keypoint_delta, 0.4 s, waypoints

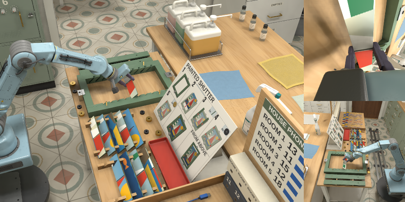R -111 1092 1329, 62 76 21, 73 -65 21, 39. Base. Camera 1968, 1 67 74, 100 -2 0

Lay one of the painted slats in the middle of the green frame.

R491509497505496498491508498 B500500500
